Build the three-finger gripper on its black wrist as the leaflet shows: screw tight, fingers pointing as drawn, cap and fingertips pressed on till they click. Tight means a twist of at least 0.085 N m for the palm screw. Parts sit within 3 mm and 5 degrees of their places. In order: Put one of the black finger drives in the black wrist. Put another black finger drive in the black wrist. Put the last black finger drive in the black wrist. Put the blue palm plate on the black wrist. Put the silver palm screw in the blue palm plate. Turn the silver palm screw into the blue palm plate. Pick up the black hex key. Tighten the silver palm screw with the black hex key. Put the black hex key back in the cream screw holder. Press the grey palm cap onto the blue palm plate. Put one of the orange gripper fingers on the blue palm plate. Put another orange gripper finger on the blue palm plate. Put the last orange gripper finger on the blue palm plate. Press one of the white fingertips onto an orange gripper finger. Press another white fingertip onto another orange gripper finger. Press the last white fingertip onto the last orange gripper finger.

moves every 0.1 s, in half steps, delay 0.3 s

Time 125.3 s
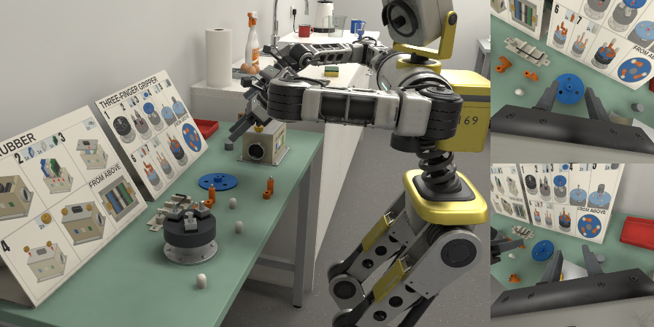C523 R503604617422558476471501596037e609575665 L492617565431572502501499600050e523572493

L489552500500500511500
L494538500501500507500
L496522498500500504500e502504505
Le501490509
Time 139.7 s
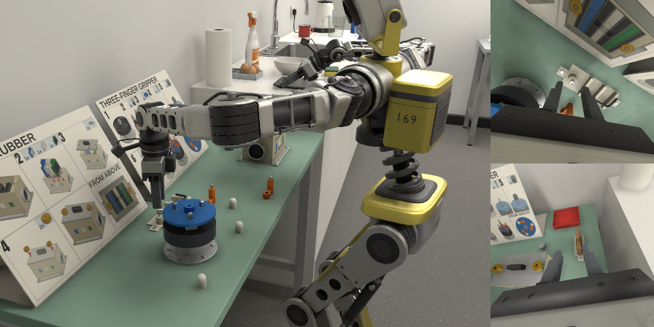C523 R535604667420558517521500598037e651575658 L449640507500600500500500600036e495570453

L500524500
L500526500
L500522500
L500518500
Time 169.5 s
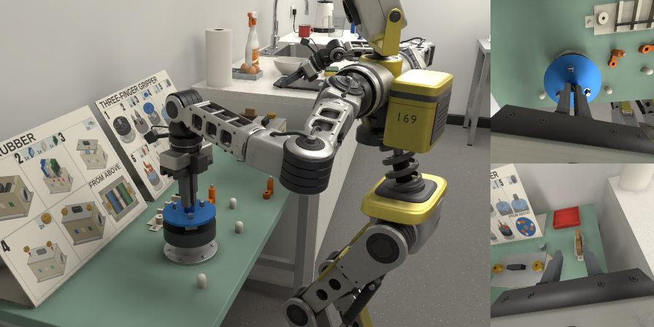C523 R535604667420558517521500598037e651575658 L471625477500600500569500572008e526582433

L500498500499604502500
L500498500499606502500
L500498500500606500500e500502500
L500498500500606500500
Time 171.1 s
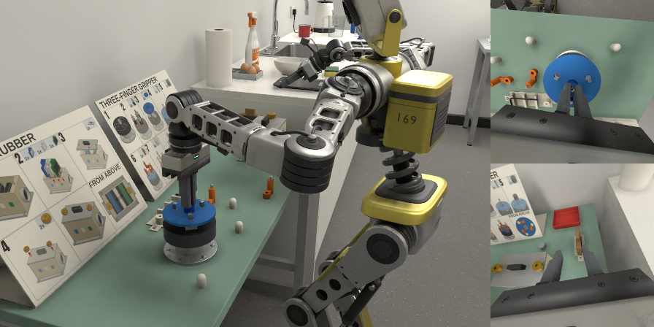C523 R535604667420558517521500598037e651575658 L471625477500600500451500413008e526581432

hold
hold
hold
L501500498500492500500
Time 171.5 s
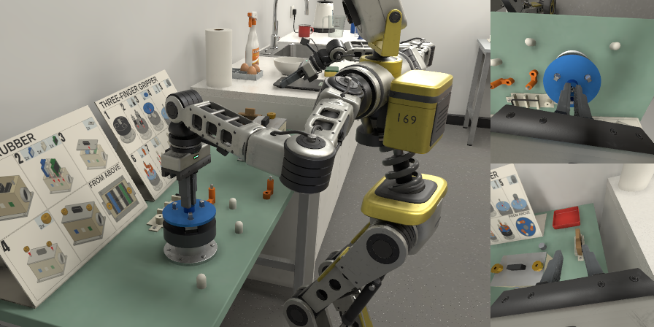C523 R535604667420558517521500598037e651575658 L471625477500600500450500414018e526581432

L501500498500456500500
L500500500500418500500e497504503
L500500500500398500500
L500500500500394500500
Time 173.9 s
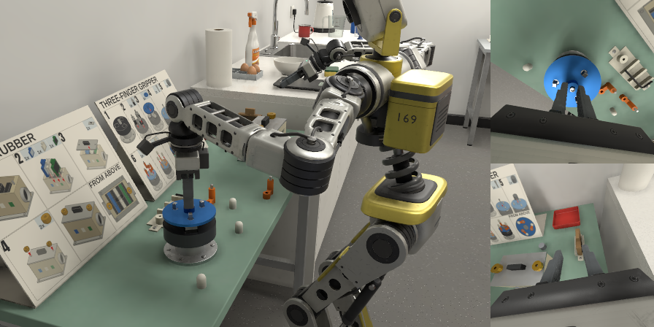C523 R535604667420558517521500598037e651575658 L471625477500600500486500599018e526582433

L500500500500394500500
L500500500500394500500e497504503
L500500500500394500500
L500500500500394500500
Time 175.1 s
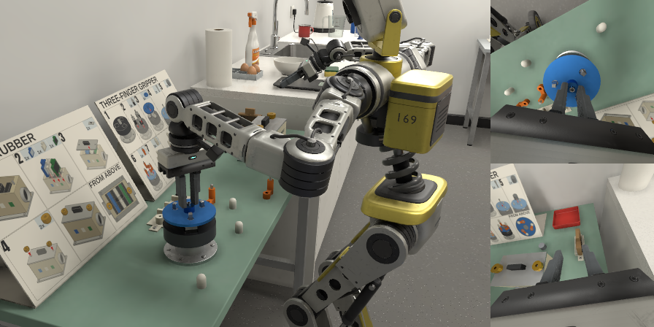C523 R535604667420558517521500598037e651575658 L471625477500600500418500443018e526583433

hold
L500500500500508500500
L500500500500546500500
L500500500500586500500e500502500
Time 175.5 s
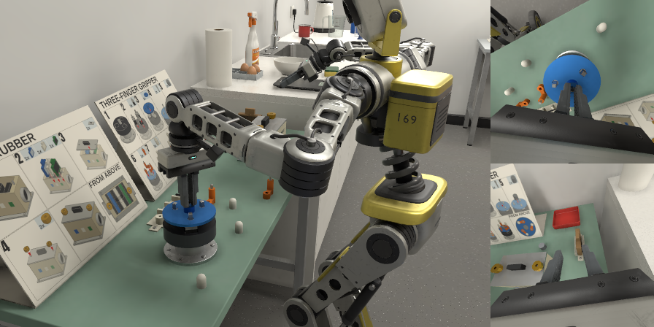C523 R535604667420558517521500598037e651575658 L471625477500600500418500443009e526583433

L500500500500606500500
L500500500500608500500
L500500500500610500500e500498500
L500500500500610500500
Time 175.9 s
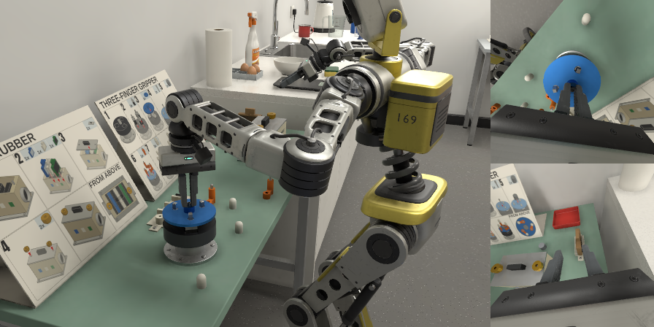C523 R535604667420558517521500598037e651575658 L471625477500600500402500482009e526583433

L500500500500610500500e500502500
L500500500500610500500
L500500500500610500500
L500500500500610500500e503502499
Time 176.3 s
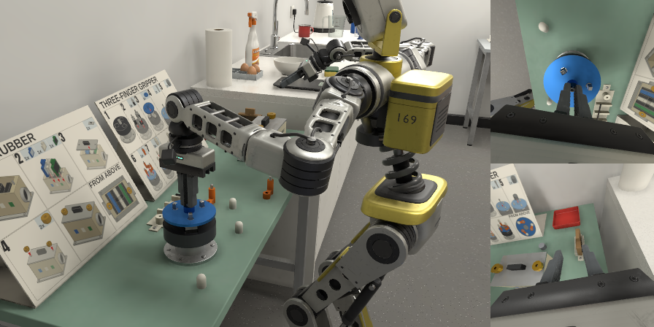C523 R535604667420558517521500598037e651575658 L471625477500600500419500559009e526582433

L500500500500610500500
L498500499500610500500
L500500500500610500500e500500500
L500500500500608500500
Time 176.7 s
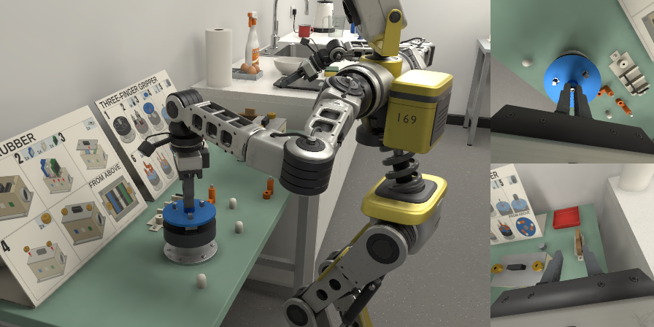C523 R535604667420558517521500598037e651575658 L471625477500600500477500597009e526582433

L500498500500610500500e500504500
L500498500500610500500
L500498500500610500500
L500498500500610500500e503500499
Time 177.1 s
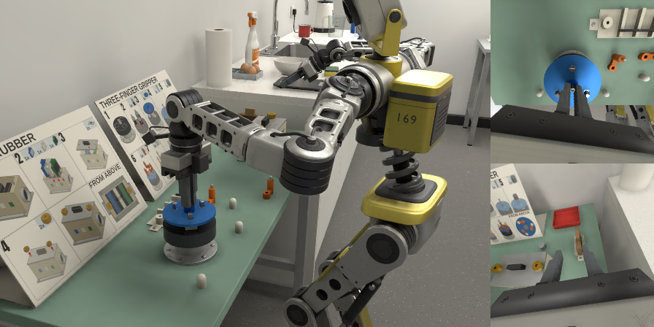C523 R535604667420558517521500598037e651575658 L471625477500600500562500578009e526582432

L500498500500610500500
L500498500500610500500
L500498500500608500500e500502500
L500498500500600500500
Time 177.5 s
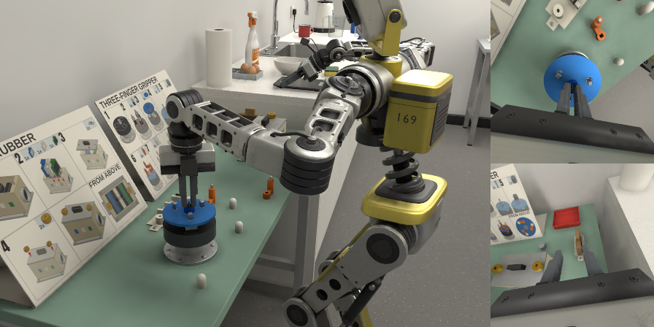C523 R535604667420558517521500598037e651575658 L471625477500600500600500509009e526582432

L500498500500564500500
L500498500500526500500
L500498500500506500500
L500498500500502500500
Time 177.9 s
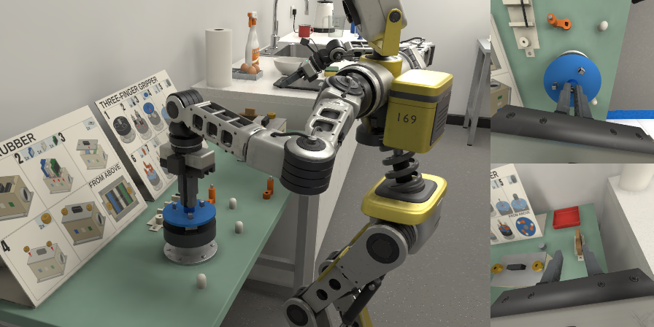C523 R535604667420558517521500598037e651575658 L471625477500600500580500440009e526582432

hold
hold
L500498500500528500500
L500498500500556500500e500504500
L500498500500566500500
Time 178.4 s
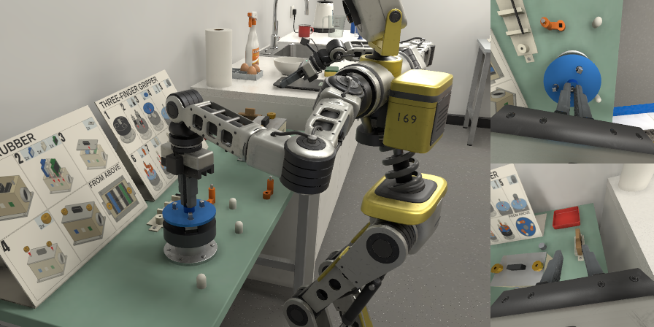C523 R535604667420558517521500598037e651575658 L471625477500600500576500435009e526581432

L500498500500560500500
L500500500500540500500
hold
L500500500500504500500
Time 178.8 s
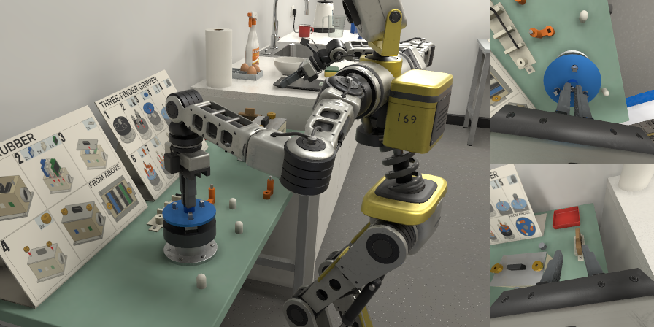C523 R535604667420558517521500598037e651575658 L471625477500600500552500415008e526582432

hold
hold
hold
hold
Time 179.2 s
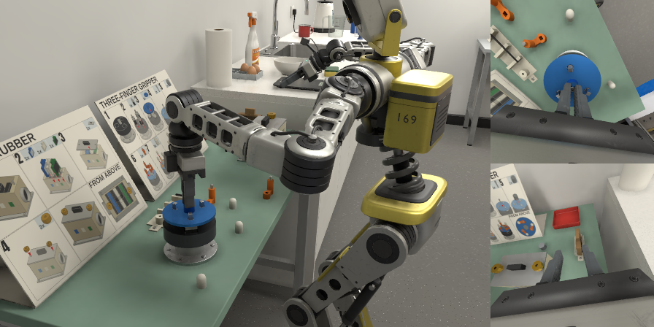C523 R535604667420558517521500598037e651575658 L471625477500600500536500407008e526581432

hold
hold
L500502500500500500514
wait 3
L500500500500476500500
L500500500500434500500e497504503
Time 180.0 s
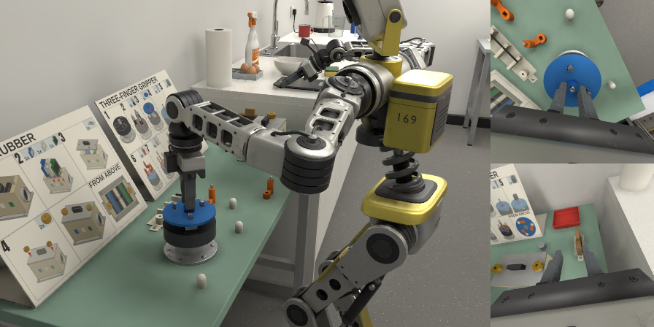C523 R535604667420558517521500598037e651575658 L471625477500600500536501407022e526581432

L500500500500402500500
L500500500500392500500
L502500501500390500500e500500500
L500500500500390500500
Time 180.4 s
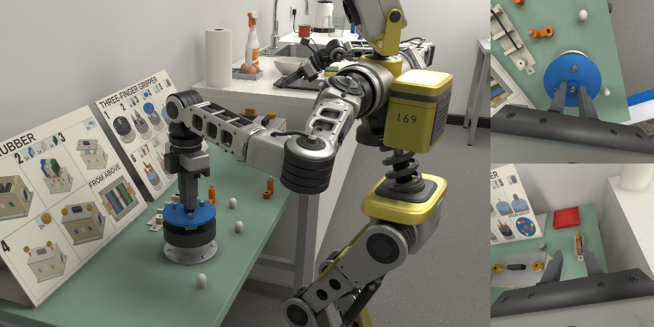C523 R535604667420558517521500598037e651575658 L471625477500600500563500422022e526582432

L500500500500390500500e500504500
L500500500500392500500
L500500500500416500500
L500500500500456500500
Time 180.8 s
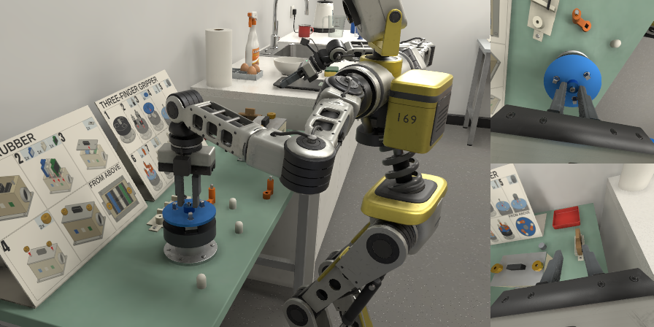C523 R535605667420558517521500598037e651575658 L471625477500600500600500492022e526581432

L500500500500486500500
hold
hold
L500482500e497504501
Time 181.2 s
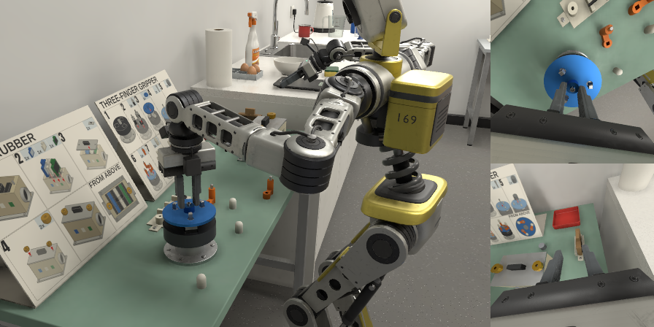C523 R535604667420558517521500598037e651575658 L471625477500600500591500541022e526581432

L499460502e490504504
L495442517500506504500e477498510
L493438538500512506500
L489454571501520509500
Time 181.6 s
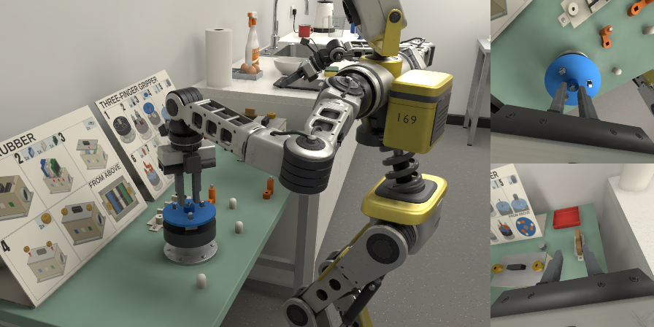C523 R535604667420558517521500598037e651575658 L471622477500600500591500541022e526581432

L484478597500528511500
L484498610499532513500
L485510612501534513500
L483516612503534514500
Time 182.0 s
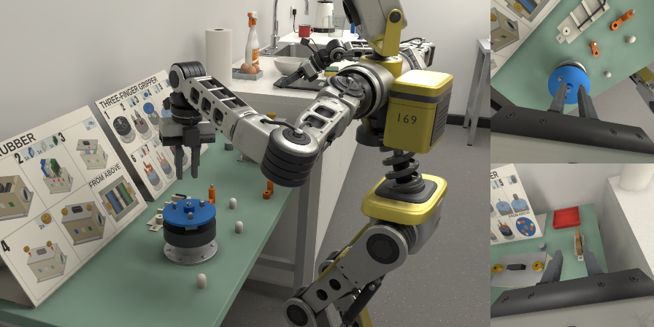C523 R535604667420558517521500598037e651575658 L469612488494600500595505530022e519579435

L483518612502534516500
L482518614502532516500
L484516610503530514500e441470565
L486512594503526510500
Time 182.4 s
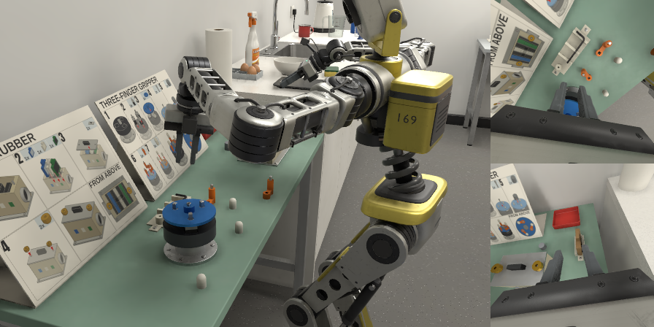C523 R535604667420558517521500598037e651575658 L465614512485599503599515506022e505572444

L486506576501518507500
L490504556502512505500
L494502541502508505500
L495500522
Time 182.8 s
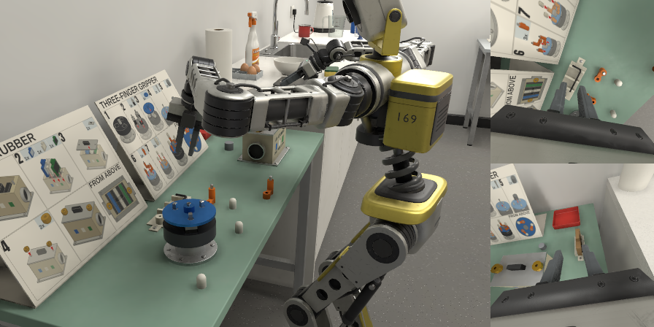C523 R535604667420558517521500598037e651575658 L462617533477597507596523486022e492566458

hold
hold
hold
L500500500500502500500
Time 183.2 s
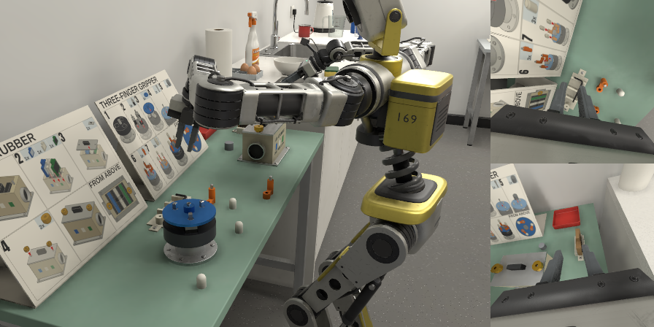C523 R535604667420558517521500598037e651575658 L461617541475596509595526482022e488565465

B500500501
L500500500500500500500 B498500508
B494500521
L501500498 B489500536
R499498497 L502500496 B485499549
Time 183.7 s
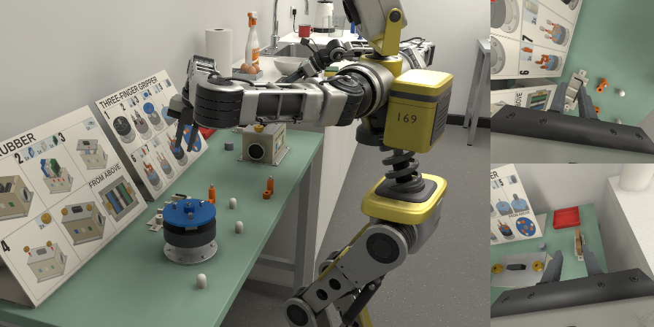C523 R535604667420558517521500598037e651575658 L461617541475596510595526481022e488565465

L502500496 B481499559
R498500499 B479499567
L501498498 B478499573
B478498575
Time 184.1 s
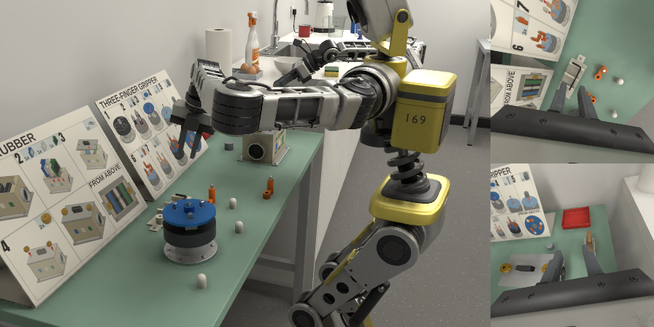C523 R527604658419558509511500599037e643575661 L465617526474596507596526491022e499565453

B478498572
B479499567
B482499559
B486499548
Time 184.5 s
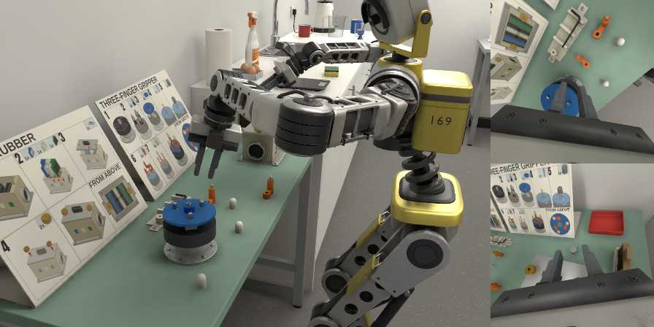C523 R511604637419558492490500599037e624575665 L479617494474596502596526511022e528565430

B490499535
R501500503 L498500504 B494500521
hold
R501500503
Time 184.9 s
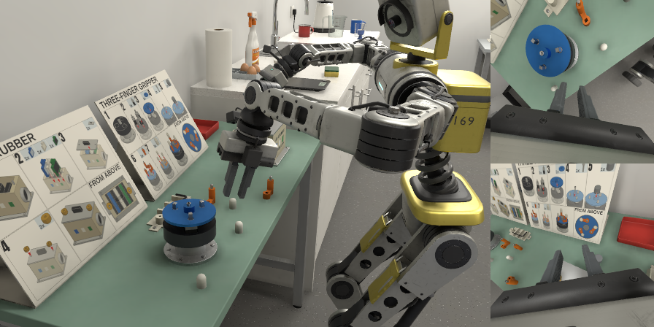C523 R502604617421558477473500596037e609575664 L496617471474596497592526528022e556565416

L497502501
hold
hold
L486504518499504502500
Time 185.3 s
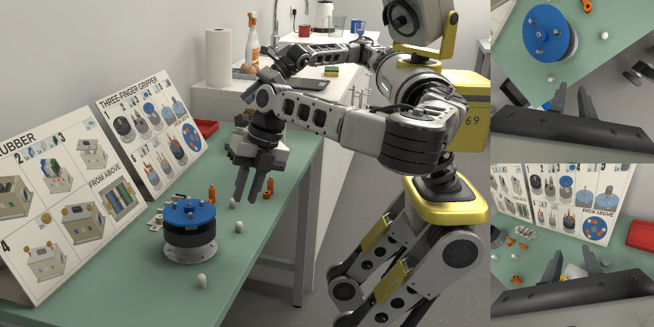C523 R501604613422558475469500595037e606575664 L500617467474596496591526531022e561565414

L472510538498508504500
L456516560498514506500
L448518574497520507500
L443520583494526509500
